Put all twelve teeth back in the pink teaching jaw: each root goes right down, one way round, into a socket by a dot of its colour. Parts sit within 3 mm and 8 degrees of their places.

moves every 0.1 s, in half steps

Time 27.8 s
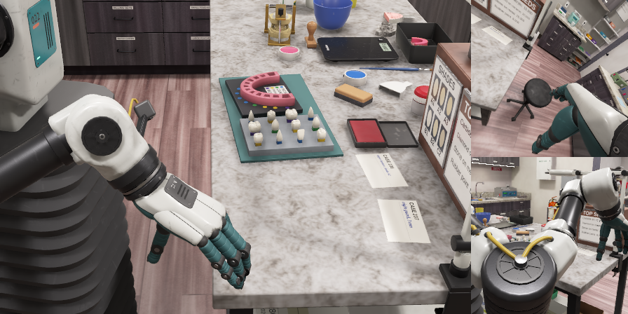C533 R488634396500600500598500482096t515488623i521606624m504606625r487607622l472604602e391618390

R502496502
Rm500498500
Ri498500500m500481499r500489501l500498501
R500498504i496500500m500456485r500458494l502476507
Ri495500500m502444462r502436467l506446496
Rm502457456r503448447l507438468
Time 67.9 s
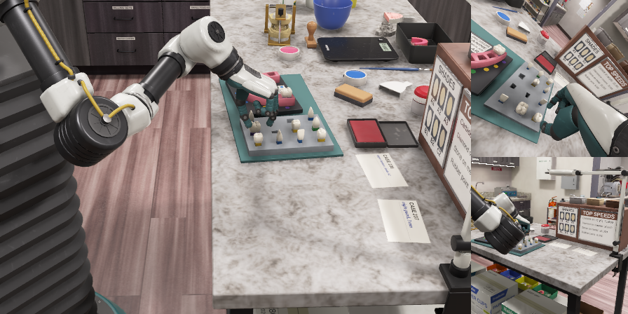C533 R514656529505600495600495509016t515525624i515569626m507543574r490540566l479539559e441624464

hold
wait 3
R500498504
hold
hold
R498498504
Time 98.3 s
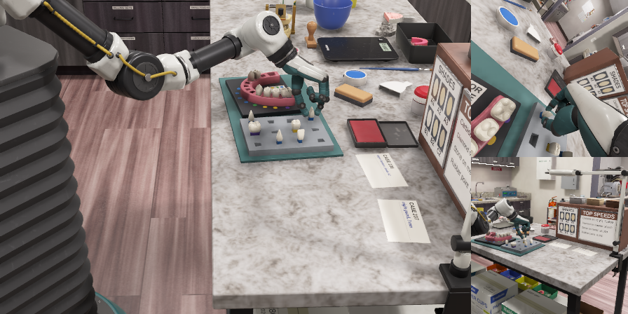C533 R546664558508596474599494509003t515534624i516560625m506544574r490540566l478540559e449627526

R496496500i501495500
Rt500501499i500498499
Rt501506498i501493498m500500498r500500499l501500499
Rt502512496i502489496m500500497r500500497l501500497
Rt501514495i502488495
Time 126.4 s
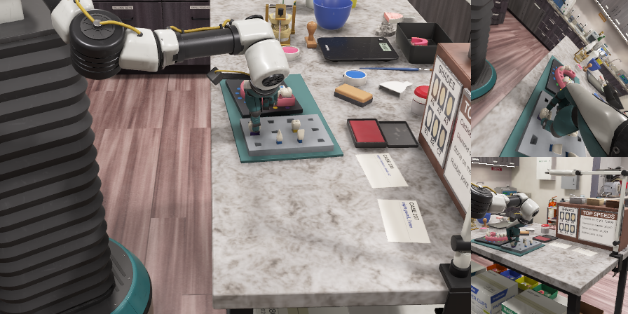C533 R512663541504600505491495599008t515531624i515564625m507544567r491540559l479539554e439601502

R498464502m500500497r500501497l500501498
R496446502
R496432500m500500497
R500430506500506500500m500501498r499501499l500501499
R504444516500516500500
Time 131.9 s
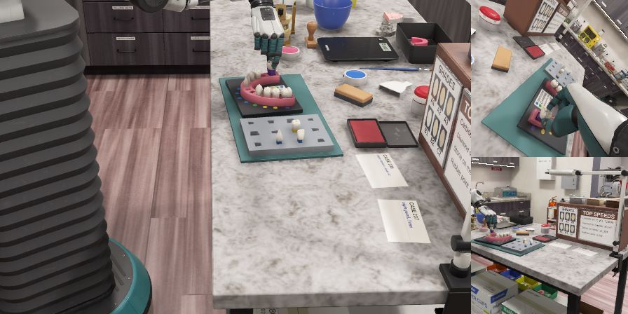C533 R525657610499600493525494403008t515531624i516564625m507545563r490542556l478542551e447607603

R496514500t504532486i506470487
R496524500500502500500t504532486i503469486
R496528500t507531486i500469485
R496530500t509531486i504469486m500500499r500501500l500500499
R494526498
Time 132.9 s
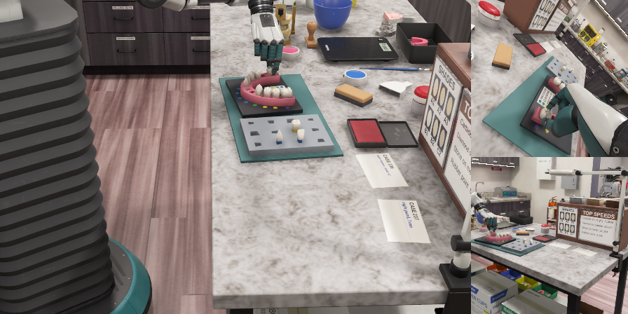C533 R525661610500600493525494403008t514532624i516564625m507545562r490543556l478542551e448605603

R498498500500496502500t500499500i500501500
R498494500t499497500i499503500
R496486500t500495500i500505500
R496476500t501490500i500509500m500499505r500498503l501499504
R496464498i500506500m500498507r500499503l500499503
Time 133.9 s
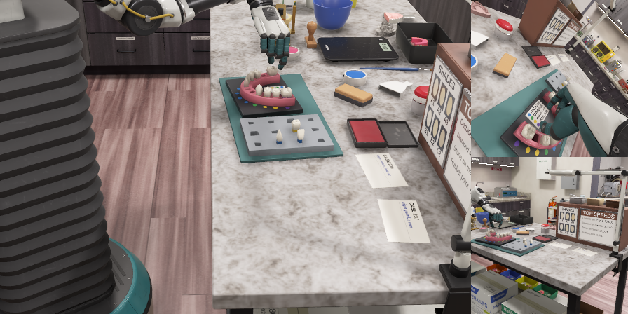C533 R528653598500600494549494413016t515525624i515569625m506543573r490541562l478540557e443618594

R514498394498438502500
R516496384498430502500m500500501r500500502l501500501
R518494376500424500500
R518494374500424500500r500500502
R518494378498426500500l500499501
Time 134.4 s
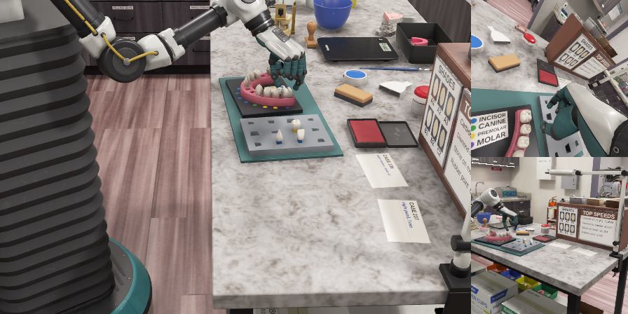C533 R532653566503600494591495460016t515525624i516569625m506543574r490541565l479540559e437633558

R516494386498430500500r500499501
R512496400500436500500
R510498422500450502500
R506502444500464500500
R504508468502480500500
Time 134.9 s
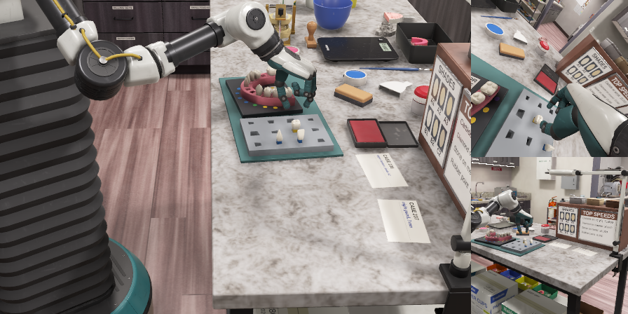C533 R535653546505600495600495503016t515525624i516569625m506543574r490540566l478539560e435621518

R500510488
R500508498500498500500
R500506500
hold
hold
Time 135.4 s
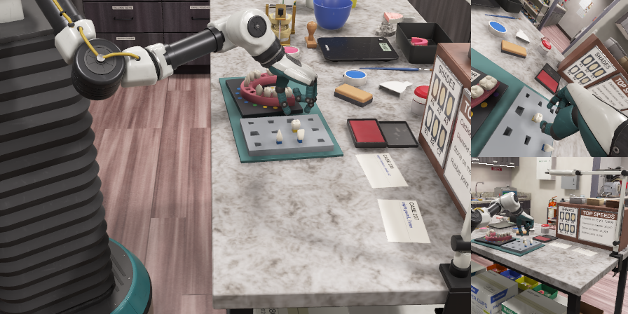C533 R536656544505600495600495507016t515525624i516569625m506543574r490540566l478539560e434619515

hold
hold
hold
R498498504
hold
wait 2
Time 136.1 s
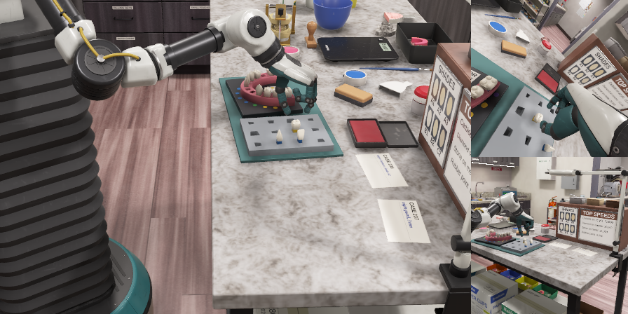C533 R536656544505600495600495507016t515525624i516569625m506543574r490540566l478539560e434620515

R498506502
R498516502
R498524502
R500526502t500505500i499496500
R500522502
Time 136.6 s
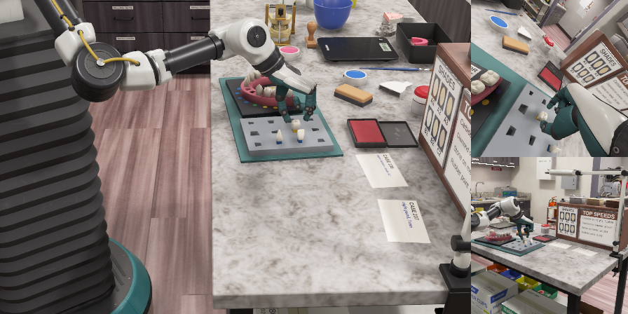C533 R536662544505600495600495507013t515527624i515567625m506543574r490540566l478539560e433622518

R498514502i500496500
R498506502t500504500i500495500
Rt500504500i501495500
Ri500495500
R498498500t500501499i500498499
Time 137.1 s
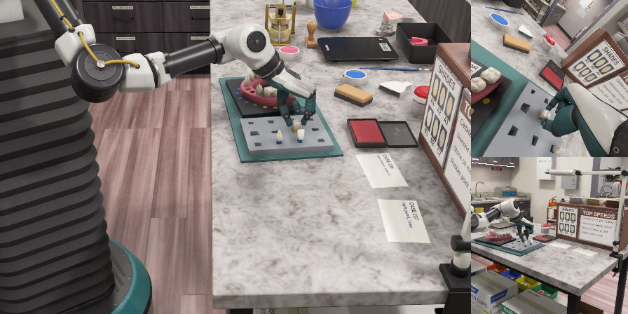C533 R536663544505600495600495507007t515531625i515563626m506543574r490540566l478539560e433623519

Rt501507498i501493498m500500499r500500499l501500499
Rt501512496i502488496m500500497r500500497l501500497
Rt501514496i502487496
Rt501514496m500500497r500500497
Rm500500497r500500497l501500497
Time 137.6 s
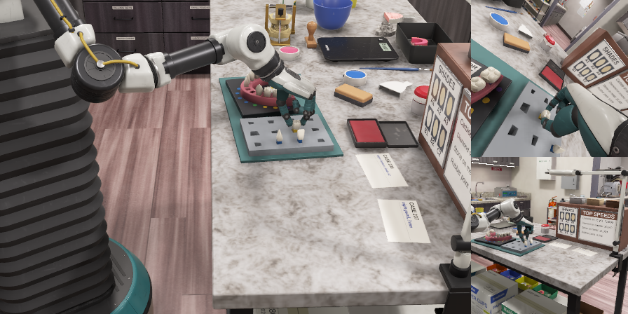C533 R536664544505600495600495507005t515532624i515561625m507544571r490540562l479539557e433623519

R498496502m500500497
R498492502m500500497r500500497
R498480502m500500497r500500497l500500498
R498464502
R498446502m500500497r499501498l500501498
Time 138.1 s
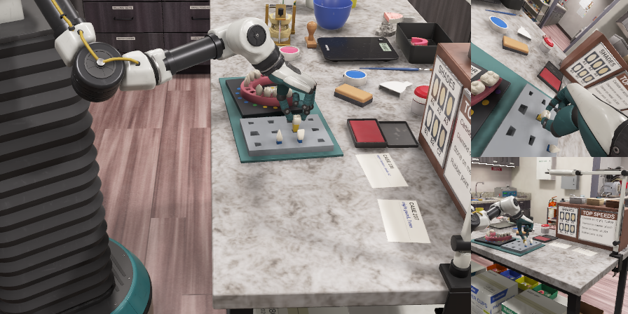C533 R536659544505600495600495507005t515532624i515561625m507544567r491540558l479539553e433622517

R498430502
R496430510500506500500t502514496m500500497
R492446528500514500500m500501498r500501499l500501499
R486466554500528500500
R478484584500544500500
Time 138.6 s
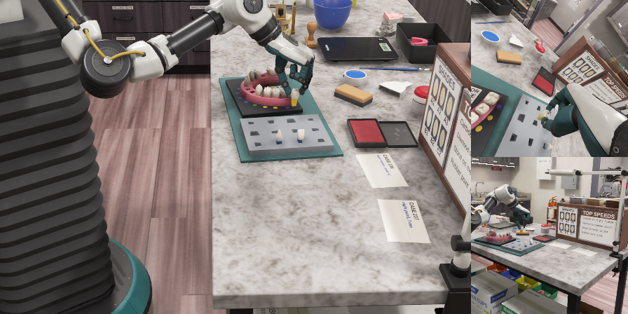C533 R535647549505600495600495497005t515532624i515561625m507545563r490541557l479541552e437621521

R472494606500556500500r500501499l500501499
R468498618500562500500
R466498624498564500500
R466498626498566500500r499502499
R464498630498568500500
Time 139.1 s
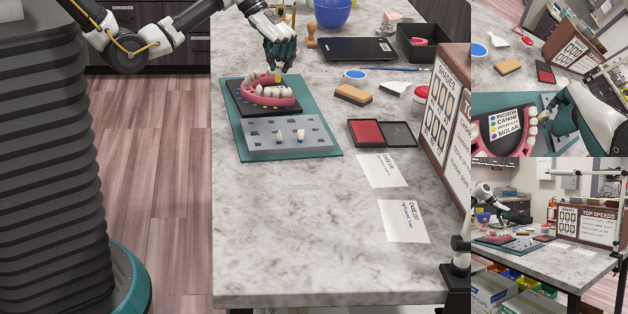C533 R527646581502600493580495441006t515532624i515561625m507545563r490543556l478542551e437632569

R464498626498566500500
R466496618498562500500
R472496594498550500500
R480496570498538498500
R486498540500522500500
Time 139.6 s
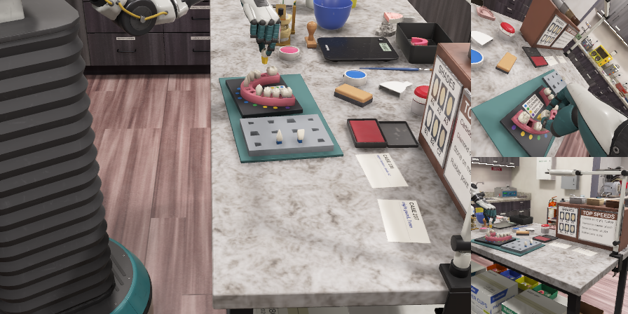C533 R520646606499600491546493412006t515532624i515561625m507545563r489543556l478542551e439619598

R492498518500510500500
R494502506502504500500
R496504502
hold
R498500500
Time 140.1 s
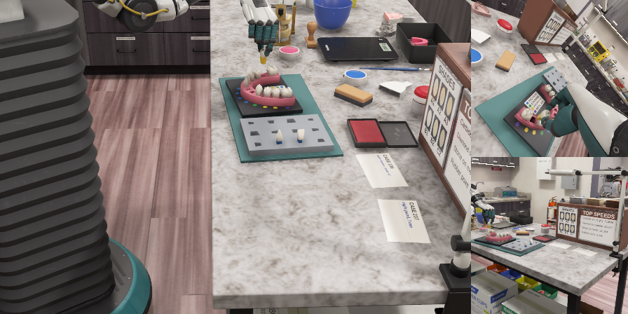C533 R520647608498600492543494410006t515532624i515561625m507545563r489543556l478542551e439618600

hold
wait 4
R496494500
hold
R496496500
hold
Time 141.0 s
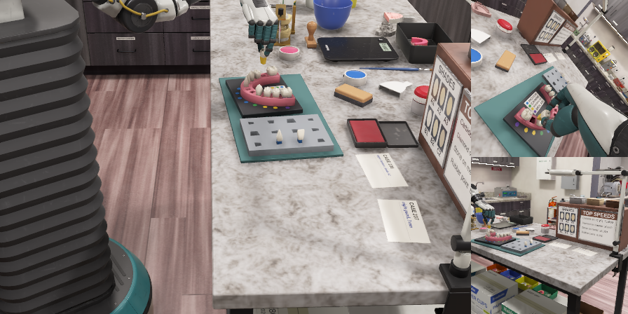C533 R520647608498600492544494410006t515532624i515561625m507545563r489543556l478542551e439618600

hold
R498498500
R496506500498498500500
R496514500496498500500
R496524502496498500500
R498530502
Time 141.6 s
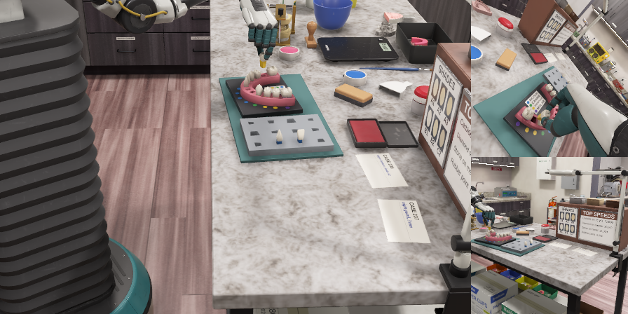C533 R520651607498600490545492411006t515532624i515561625m507545563r489543556l478542551e438619599

R496526500
R496518500
R498512500
R498508500
hold
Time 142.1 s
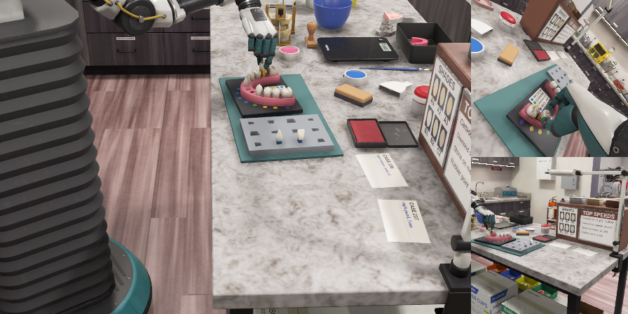C533 R520656607498599490545492411006t515532624i515561625m507545563r489543556l478542551e438620599

hold
hold
R498502500500502500500t503522492i504479492r500500501l500500501
R496508500500504500500t504531486i506471486
R496514502i506470485
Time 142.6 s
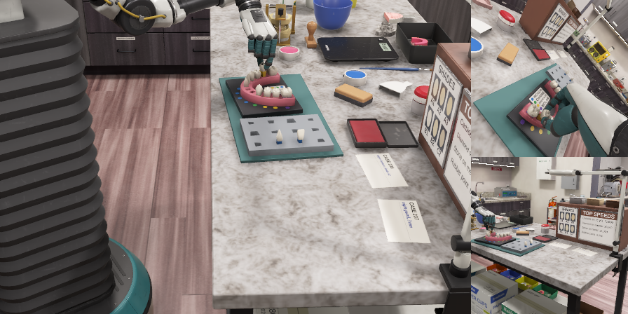C533 R520657607498599490543492410005t515533624i516561625m507545563r490543556l478542551e438619599

R498520502t504532486i505469485l501500500
R498524500r500500499
R496524500
R496518500
R496518500500500500500
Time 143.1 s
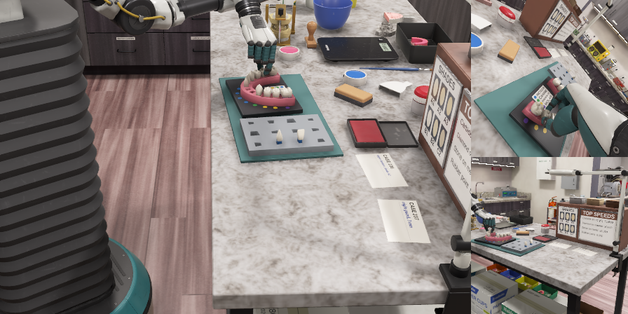C533 R520661608499600490543492410004t515533624i516561625m507545563r490543556l478542551e438619599

hold
hold
R498508500500498502500t503525490i504476490
R498500500500494502500t501509498i501492498
R498498500t500499500i499501500
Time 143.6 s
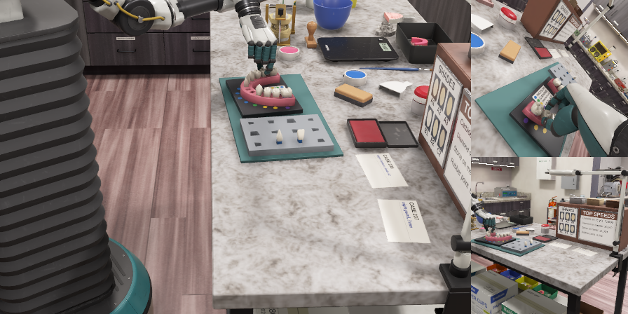C533 R520661608499600490545492411005t515532624i517561625m507545563r490543556l478542551e438620599

R498494500t500497500i498503500
R496488500t500495500i499505500
R494476500t500492500i499509500m500500502r500498503l501498502
R496462500t500493500i499506500m500499507r500497504l501498503
R498454494t500499500i499500500m500499509r500499505l501498506
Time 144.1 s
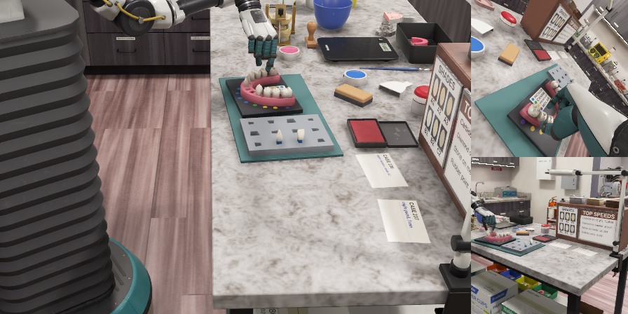C533 R520656607499600490545492411018t515524624i515570625m507544567r490541559l479540554e437620599

R504464474500504500500i500497500r500499503l500499505
R510480448500508500500t500503500m499500502r500500502
R518492418500514500500m499500502r500500502
R524496394502516500500t500501500r500500502l500500502
R526496382502518500500m500500502r500500502
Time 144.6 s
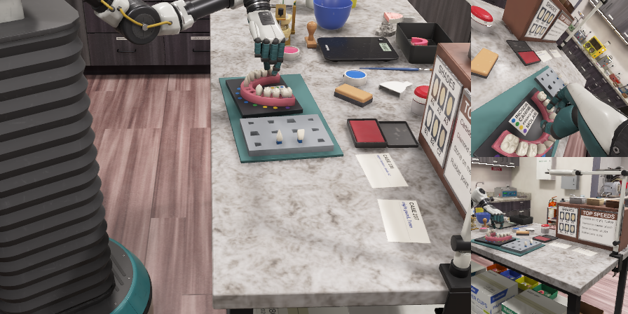C533 R524653588498600492536493407013t515527624i515567625m506543573r490541563l478539559e442622590

R526496380502518500500m500500502r500500502
R526496380500518500500r500500502l501500501
R526496380500518500500r500500502
R526494380500518500500
R526494382502518500500
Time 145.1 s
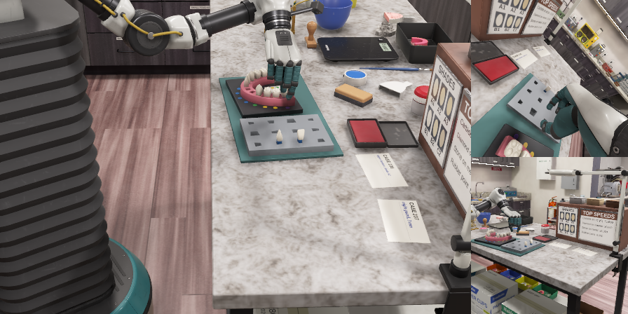C533 R531653557496600493520494402013t515527624i515567625m506543574r490541566l479539560e450621570

R526496386502516500500
R524496392500516500500
R518498410500514500500
R512500434500510500500
R506504462
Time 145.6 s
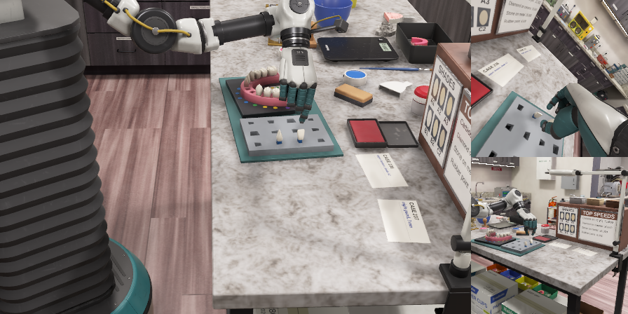C533 R537654533495600495509495400013t515527624i515567625m506543574r490541566l479539560e456615556

R502506482500502498500
R498508496
R498506500
R496502500
hold
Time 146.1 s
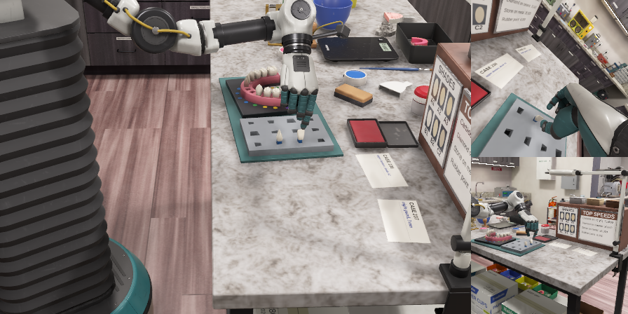C533 R537656532495600495508495400013t515527624i515567625m506543574r490541566l479539560e456615555

hold
hold
R496506502
R496516502
R496526502
R498528500t500505500i500495500
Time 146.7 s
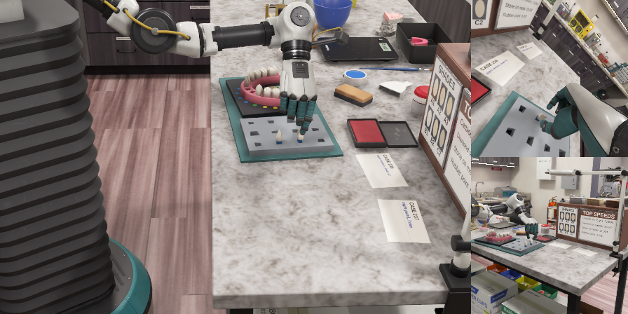C533 R537660532495600495508495400013t515527624i515567625m506543574r490541566l479539560e456615556

R498526500
R496516500t500505500i500495500
R496506502t500504500i500495500
R496502500t500504500i500495500
Rt500504500i501494500
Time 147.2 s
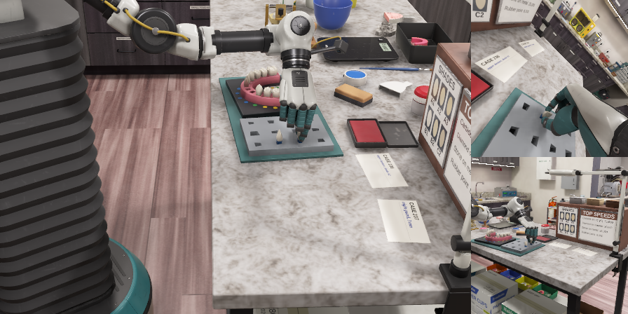C533 R537664532495600495508495400002t515534624i516559626m506543575r490541566l479539560e456615557

Rt500504500i501494500
Rt501503499i501496499
Rt501509497i501491497m500500497r500500498l500500498
Rt501514495i502487494r500500497
Rt501515495m500500497l501500497
